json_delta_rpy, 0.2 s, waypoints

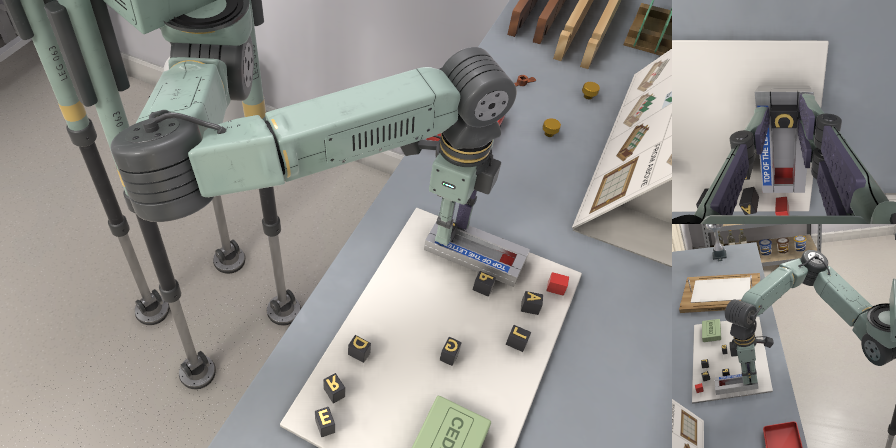R 643 103 53, 0 0 -100, -34 94 0, 29. Base. Camera 996 -419 786, -48 42 -77, 66 75 0

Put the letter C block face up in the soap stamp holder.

{"arm": {"position": {"x": 0.0, "y": 0.1, "z": 0.1}, "grip": 0.32}}
